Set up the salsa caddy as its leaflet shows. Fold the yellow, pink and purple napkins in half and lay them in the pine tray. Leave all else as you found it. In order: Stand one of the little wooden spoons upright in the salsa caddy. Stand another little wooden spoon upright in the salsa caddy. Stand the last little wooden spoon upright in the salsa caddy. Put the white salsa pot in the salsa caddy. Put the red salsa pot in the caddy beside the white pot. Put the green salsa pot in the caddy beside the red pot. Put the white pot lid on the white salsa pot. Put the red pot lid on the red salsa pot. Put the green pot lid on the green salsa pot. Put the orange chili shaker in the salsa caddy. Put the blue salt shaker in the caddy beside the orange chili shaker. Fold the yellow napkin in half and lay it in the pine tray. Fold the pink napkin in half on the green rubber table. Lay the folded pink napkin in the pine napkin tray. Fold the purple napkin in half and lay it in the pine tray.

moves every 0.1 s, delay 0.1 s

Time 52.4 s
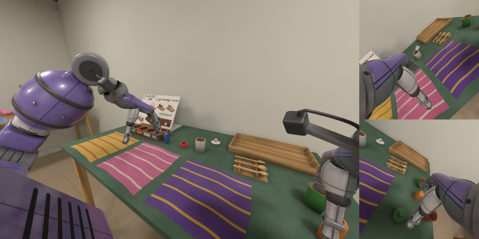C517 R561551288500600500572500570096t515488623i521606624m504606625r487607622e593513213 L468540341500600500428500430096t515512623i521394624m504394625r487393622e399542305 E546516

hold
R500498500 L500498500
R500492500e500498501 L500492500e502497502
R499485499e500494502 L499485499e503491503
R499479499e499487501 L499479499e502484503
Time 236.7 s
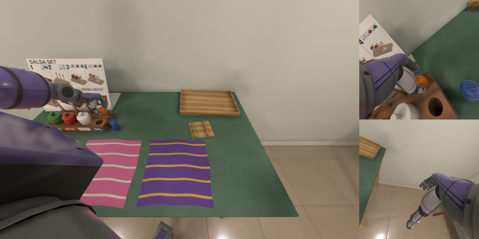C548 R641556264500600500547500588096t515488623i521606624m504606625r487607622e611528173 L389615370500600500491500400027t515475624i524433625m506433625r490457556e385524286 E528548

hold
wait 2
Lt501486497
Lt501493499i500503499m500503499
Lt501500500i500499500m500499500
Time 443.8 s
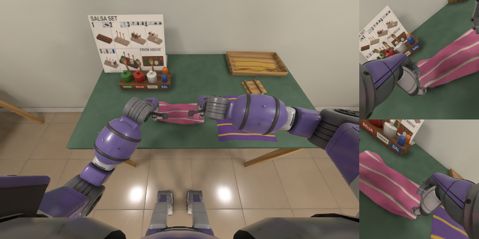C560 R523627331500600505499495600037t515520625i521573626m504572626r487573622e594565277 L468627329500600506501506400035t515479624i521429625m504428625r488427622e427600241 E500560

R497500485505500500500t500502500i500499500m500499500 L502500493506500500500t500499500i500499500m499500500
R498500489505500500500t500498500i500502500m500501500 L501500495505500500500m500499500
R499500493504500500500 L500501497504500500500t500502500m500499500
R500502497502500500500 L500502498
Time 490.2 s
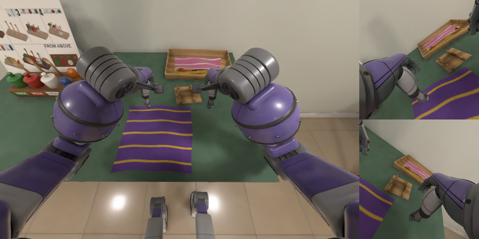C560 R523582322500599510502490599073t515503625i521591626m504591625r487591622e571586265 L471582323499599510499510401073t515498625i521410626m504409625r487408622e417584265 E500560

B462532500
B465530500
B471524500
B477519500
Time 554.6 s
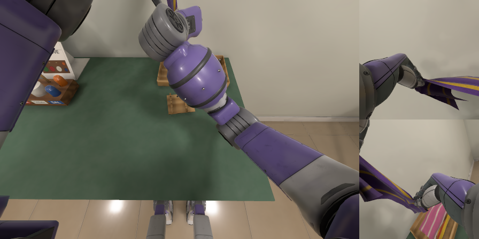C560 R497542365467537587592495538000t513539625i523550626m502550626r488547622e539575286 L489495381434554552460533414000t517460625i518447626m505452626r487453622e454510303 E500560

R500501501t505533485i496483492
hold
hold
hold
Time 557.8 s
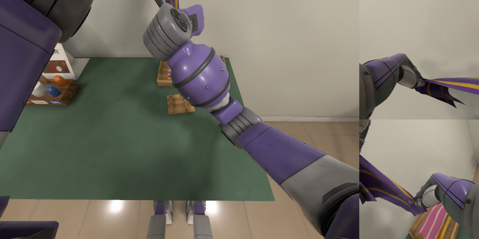C560 R499543366466540585591490541000t513540625i521551626m503550627r488547622e542575286 L489496381436557552462535414000t517460625i519447626m505452626r487453622e453512303 E500560

R513499505498495492500 L498506503500500494500
R513499505498495492500 L497507503500500494500
R513500505498496492500 L497507503499500494500
R513501506498496491500 L497507504499500494500e494502500
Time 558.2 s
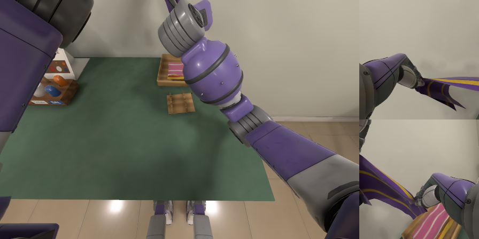C560 R504543367466546582587482546000t513540625i521551626m503550627r488547622e548575287 L488498383441562552465538415000t517460625i518447626m505452626r487453622e452513303 E500560

R512501506498495492500 L497508504500501494500
R513502507497495492500 L497508505500501494500
R512502507497496492500i498481491e518493503 L498509505500500494500
R512502507498496491500 L498509505500500494500
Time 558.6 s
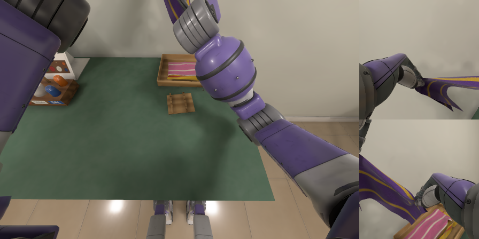C560 R510544370467554577580473554000t513540625i521551626m503550627r488547622e556572288 L487502385448568552468541415000t517460625i518447626m505452626r487453622e449516304 E500560

R512501507498495491500 L498510504500500494500
R512501508498495492500 L498511504499500494500
R512501508498496492500 L498510505499500494500
R512502508498495492500 L498511505500501493500
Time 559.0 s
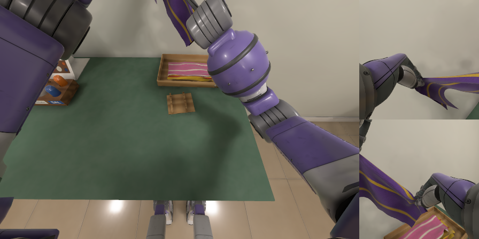C560 R515545374469560573572464560000t513541625i522551626m503550627r488547622e563570289 L486507386454572551472543414000t517460625i518447626m505452626r487453622e448520304 E500560

R511502508497495492500 L499512505500501494500
R511501508497496492500 L499512505500500494500
R511501508498496492500 L498513505500500494500
R511502509498495492500 L498513505500500494500
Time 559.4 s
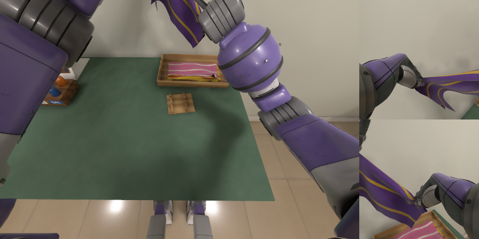C560 R520546377472567569563458565000t513541625i522551626m503550627r488547622e568567289 L486512389461576552475545414000t517460625i518447626m505452626r487453622e446524304 E500560

R510502509498495492500 L499513506499500494500
R510501509498495491500 L500513506500500494500
R510501509498495491500 L500514505500501494500
R510501509498496492500 L500514505500500494500
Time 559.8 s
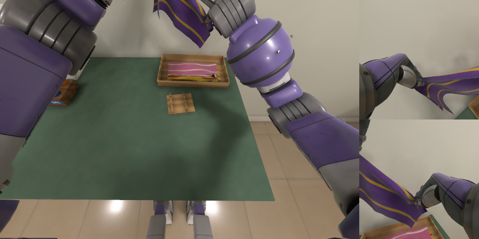C560 R525547381476572565552453571000t513541625i522551626m503550627r488547622e573563289 L486518391469580552479547414000t517460625i518447626m505452626r487453622e445528304 E500560

R509501509498496492500 L500514505500500493500
R509502510497496492500 L501515505500500493500
R510502510497495492500e509488502 L500515505500501494500
R509501510498495492500e509488502 L500515506500501494500
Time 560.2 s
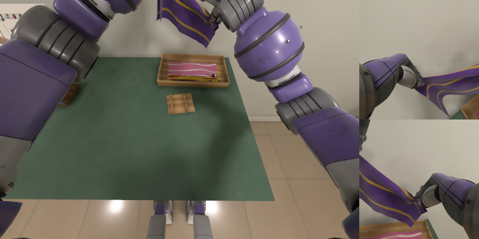C560 R529547385482577561542450576000t513541625i522551626m503550627r488547622e576559290 L486525393477583551484549414000t517460625i518447626m505452626r487453622e444533304 E500560

R508502510498496492500 L501516506499500494500
R508502510498496492500 L501517506499500494500
R507502510498495492500 L502516505500500494500
R508501510498495492500 L501516505500500494500
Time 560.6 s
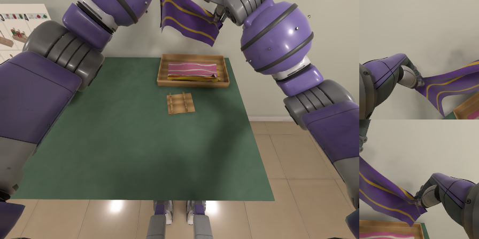C560 R533549389487581557530448580000t513541625i522551626m503550627r488547622e578555291 L487531396485585551488549414000t517460625i518447626m505452626r487453622e444538303 E500560

R508501510498495491500 L502517506500500494500
R507501510498496492500 L502517506500500494500
R507503511497496492500 L503517505500501494500e498508499
R506502511498495492500 L503517506500501494500
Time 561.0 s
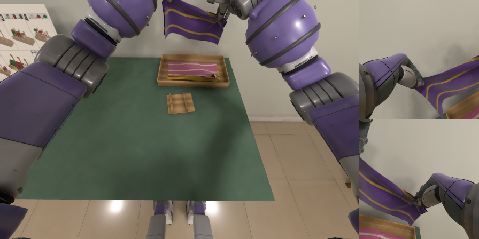C560 R536549393493584554519448583000t513541625i522551626m503550627r488547622e578552292 L488538398491586551492550414000t517460625i518447626m505452626r487453622e444541302 E500560

R505502510498496493500 L502517506500500494500
R504504510499497494500 L503516506500500495500
R503506510499497495500 L502514507500500497500
R503506509499498496500 L502514507500500497500
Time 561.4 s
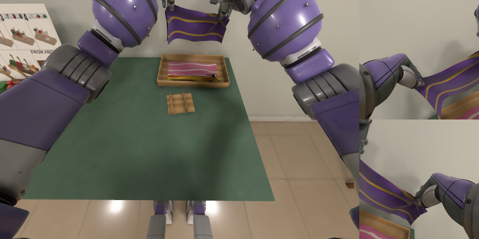C560 R538551398500586551508449586000t513541625i522551626m503550627r488547622e577549294 L490546401499586551496551414000t517460625i518447626m505452626r487453622e444545301 E500560

R502506509499498497500 L502513507500500497500
R501509509 L501513507
R501510509500499499500 L501512508
R501510508500500499500 L501511508
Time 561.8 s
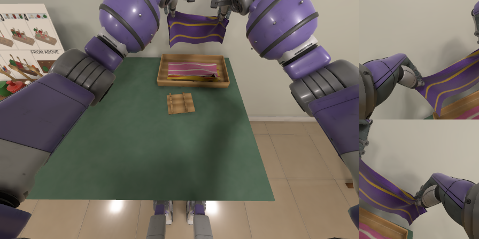C560 R539554402502586550504450586000t513541625i522551626m503550627r488547622e576548295 L490551404502586550497550414000t517460625i518447626m505452626r487453622e446547301 E500560

R501509507 L500508507
R499508505 L500506506
R499507504 L500504505
hold
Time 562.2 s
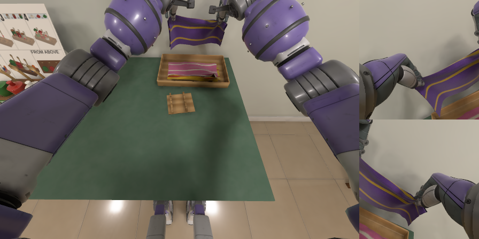C560 R539558405502587550503450586000t513541625i522551626m503550627r488547622e573549296 L491555407502586550497550414000t517460625i518447626m505452626r487453622e448546301 E500560

L499501501
hold
hold
hold
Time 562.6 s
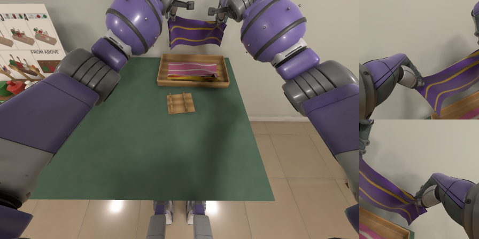C560 R539558405502586550503450586000t513541625i522551626m503550627r488547622e573549296 L490555407502586550497550414000t517460625i518447626m505452626r487453622e448546301 E500560

hold
hold
R500503500 L500502501
R500505500 L499505503
R499508500501500500500 L498508504
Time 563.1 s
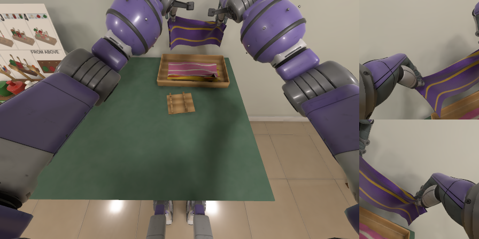C560 R539560405502587550503450586000t513541625i522551626m503550627r488547622e573549296 L490556408502586551497551414000t517460625i518447626m505452626r487453622e449546301 E500560

R499510500 L497511504501500500500
R499511500501500500500 L498512504
R499513500501500500500 L497513504502500500500
R500513500502500500500e502505497 L498513503
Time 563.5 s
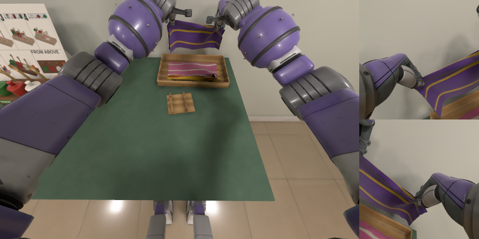C560 R539564405502586551503449586000t513541625i522551626m503550627r488547622e573552295 L489560410502586552497552414000t517460625i518447626m505452626r487453622e449548301 E500560

R500513500 L498514502
R500512500501500500500 L498512502501500500500
R500513500501500500500 L498513501
R500512500502500500500 L498513500502500500500
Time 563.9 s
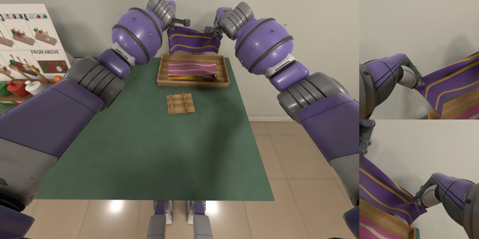C560 R539569405502585553504447585000t514541625i522551626m503550627r488547622e573554294 L488566411502585553497553415000t517460625i518447626m505452626r487453622e449550300 E500560

R501513499 L499512500
R501513498 L499513499
R500512498 L499513498
R500512496 L499512497
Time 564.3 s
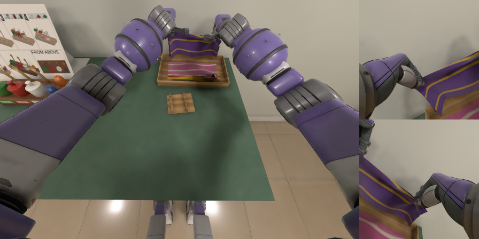C560 R539575405502584554504446584000t514541625i522551626m503550627r488547622e573558292 L488573410502584554497554416000t517460625i518447626m505452626r487453622e449554299 E500560

R500511495 L498512495
R500511494 L499512493
R500511493 L499511493
R500509493 L499511492e491508496
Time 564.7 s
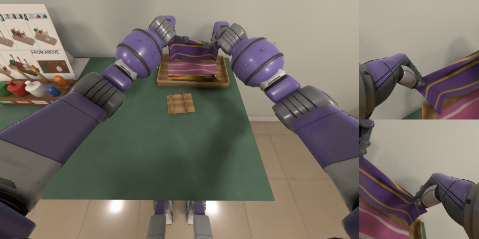C560 R538580402502584554504446584000t514541625i522551626m503550627r488547622e574561290 L488578408502584554497554416000t517460625i518447626m505452626r487453622e447559297 E500560

R500509492 L499511490
R500509491 L499511489
R500509491 L499510488
R501509492 L499510488
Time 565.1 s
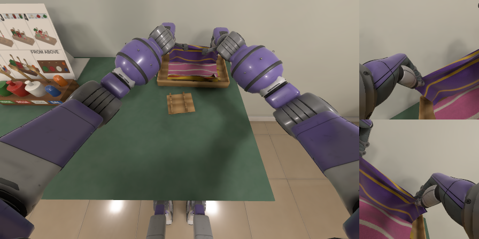C560 R538584398502584554504446584000t514541625i522551626m503550627r488547622e575565287 L488582403502584554497554416000t517460625i518447626m505452626r487453622e443563294 E500560

R500509492499500500500 L499510490499500500500
R500509492 L500511490498500500500
R500508492498500500500 L500510489
R500508492 L499509489499500500500
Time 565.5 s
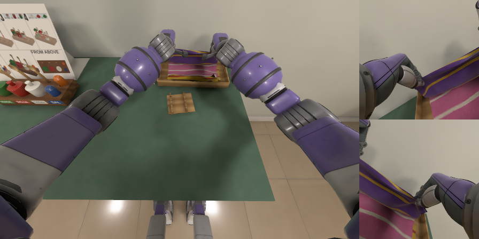C560 R538587395502584553504446584000t514541625i522551626m503550627r488547622e576567285 L488586399502585553497553415000t517460625i518447626m505452626r487453622e442566292 E500560

R500508493e506500497 L499509489498500500500
R501508493498500500500e506500497 L500510490
R501507493 L500510490498500500500
R500508493498500500500 L499510489
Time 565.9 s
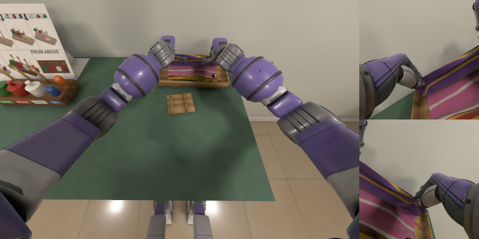C560 R538591392502586551504449586000t514541625i522551626m503550627r488547622e579568283 L488590393502586551497551414000t517460625i518447626m505452626r487453622e439570289 E500560

R500508493 L499508490499500500500
R500508493498499500500 L499509490498500500500
R500509494497499500500 L500509490497500500500
R500509494496500500500 L500509490496500500500
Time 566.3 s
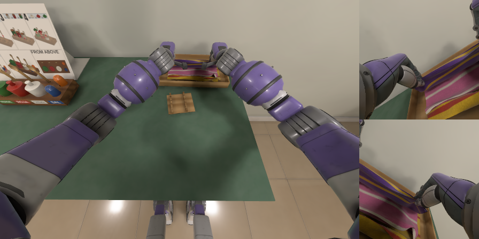C560 R538594389502587549503451587000t514541625i522551626m503550627r488547622e580569282 L487594389502587549497549413000t517460625i518447626m505452626r487453622e437573286 E500560

R500508494496500500500 L500509490496500500500
R500508494497500500500 L499508490497500500500
R500508494497500500500 L499508490497500500500
R500507495497500500500 L499508491497500501500
